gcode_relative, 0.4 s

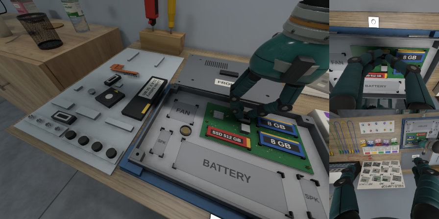R 397 -388 485, 0 0 -100, 0 100 0, 126, tips 0 -75 146, 12 74 147, -12 74 147. L 402 -74 37, 0 1 -100, -2 -100 -1, 5, tips 0 11 145, 12 -11 146, -12 -11 146. Base. Head 22 49. Camera 178 29 236, 61 24 -75, 37 -93 0

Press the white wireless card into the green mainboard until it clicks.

T2 G91 G1 X-0.2 Y0.1 Z-11.3 A0.0 B0.0 C0.0 S0.0
